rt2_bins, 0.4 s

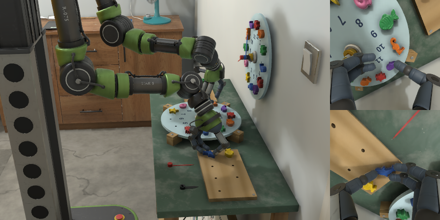R 490 -224 22, 5 -5 -100, -74 67 -7, 26, tips 0 -24 130, 12 25 131, -12 14 131. L 551 62 77, 2 1 -100, 69 73 2, 36, tips 0 26 129, 12 -26 131, -12 -26 131. Base. Camera 277 -1315 728, 6 89 -44, 100 -7 -1

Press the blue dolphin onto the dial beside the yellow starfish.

0 128 128 128 128 128 128 233 128 133 125 128 124 126 128 127 127 97 192 126 132 124 91 183 128 128 128 128 128 128 128 128 128 128 128 128
